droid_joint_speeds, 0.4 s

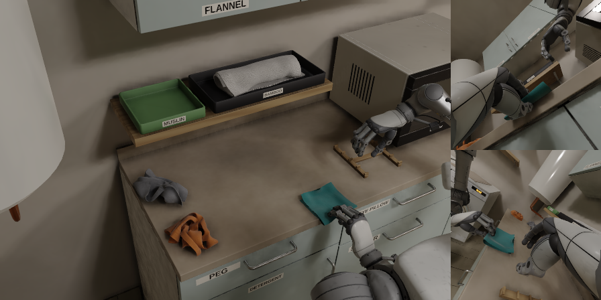R joints 56 44 -26 86 111 -80 -50, 673 -136 124, -2 37 -93, -6 93 37, 44, tips 14 21 135, 25 81 135, 7 81 136, -12 82 132. L joints 13 4 -55 86 -102 -77 96, 552 -2 4, 93 30 -23, -22 -7 -97, 1, tips 17 -43 133, 24 -60 135, 6 -60 135, -12 -58 132. Torso joints 663. Base. Camera -330 543 996, 78 -18 -61, -23 -97 -1

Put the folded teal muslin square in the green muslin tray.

[0.00, 0.00, 0.00, 0.00, 0.00, 0.00, 0.00, 0.57, 0.000, 0.000, 0.000, 0.000, 0.000, 0.000, 0.000, 0.000, 0.000, 0.000, 0.000, 0.000, -0.01, -0.01, 0.02, 0.06, 0.05, 0.04, -0.08, 1.00, 0.000, 0.000, 0.000, 0.000, 0.002, 0.000, 0.000, 0.000, 0.000, 0.000, 0.003, -0.001, 0.000, 0.000, 0.000, 0.000]
